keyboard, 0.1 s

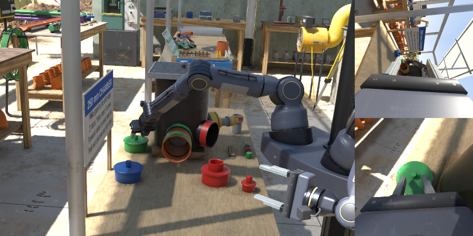R -156 677 1856, -31 70 64, 90 0 44, 42. L 234 465 962, -78 0 63, 10 -99 14, 69. Base. Camera 1420, 1 30 95, 100 -4 0

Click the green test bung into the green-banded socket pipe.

R> a2 f4 w4
